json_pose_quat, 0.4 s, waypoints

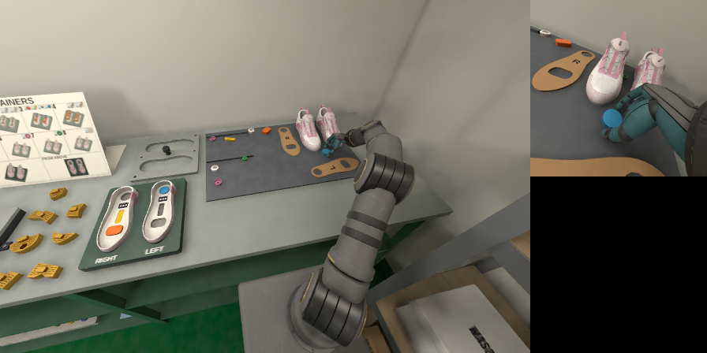R 588 -249 846, 9 40 -91, 98 -21 0, 28, tips 12 11 105, 13 67 105, 5 36 62. Base. Head -12 48. Camera 17 142 1391, 65 -14 -74, -21 -98 0
{"arm": {"position": [0.588, -0.249, 0.846], "rotation": [0.131, -0.760, -0.615, -0.163], "gripper": 0.028, "thumb": [0.012, 0.011, 0.105], "index": [0.013, 0.067, 0.105], "middle": [0.005, 0.036, 0.062]}, "base": [0.000, 0.000, 0.000], "head": [-0.209, 0.839]}

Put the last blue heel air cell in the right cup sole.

{"arm": {"position": [0.588, -0.249, 0.845], "gripper": 0.020, "thumb": [0.012, 0.017, 0.105], "index": [0.013, 0.062, 0.105], "middle": [0.005, 0.037, 0.061]}}
